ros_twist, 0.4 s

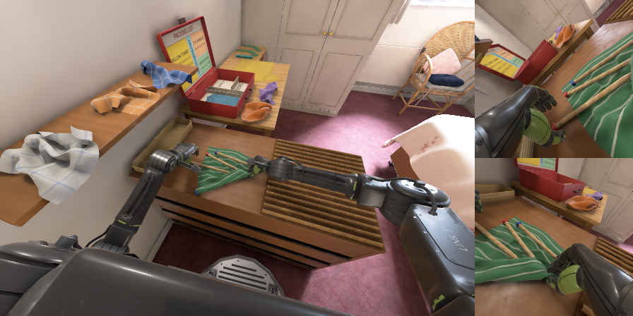R 512 40 721, -6 38 -93, 99 16 0, 2, tips 15 38 124, 21 55 126, 4 55 125, -13 55 122, -28 55 109. L 507 312 752, 25 11 -96, -97 9 -24, 51, tips 15 -14 125, 21 -80 125, 4 -80 125, -12 -81 121, -28 -82 109. Base. Head 12 50. Camera 97 17 1315, 63 13 -77, 21 -98 0

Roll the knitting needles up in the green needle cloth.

right_twist: {linear: {x: -0.002, y: -0.011, z: 0.000}, angular: {x: -0.11, y: -0.02, z: -0.08}}
right_gripper: {position: 0.027}
right_thumb: {thumb_x: 0.000, thumb_y: -0.029, thumb_z: 0.000}
right_index: {index_x: -0.002, index_y: 0.028, index_z: -0.003}
right_middle: {middle_x: 0.000, middle_y: 0.027, middle_z: -0.001}
right_ring: {ring_x: 0.000, ring_y: 0.028, ring_z: 0.000}
right_little: {little_x: 0.002, little_y: 0.032, little_z: 0.000}
left_twist: {linear: {x: 0.013, y: -0.016, z: 0.006}, angular: {x: -0.03, y: 0.04, z: 0.00}}
left_gripper: {position: 0.053}
left_thumb: {thumb_x: 0.000, thumb_y: 0.000, thumb_z: 0.000}
left_index: {index_x: 0.000, index_y: -0.004, index_z: 0.000}
left_middle: {middle_x: 0.000, middle_y: -0.004, middle_z: 0.000}
left_ring: {ring_x: 0.000, ring_y: -0.004, ring_z: 0.000}
left_little: {little_x: 0.000, little_y: -0.004, little_z: 0.000}
cmd_vel: {linear: {x: 0.000, y: 0.000}, angular: {z: 0.000}}
head: {pan: 0.00, tilt: 0.00}
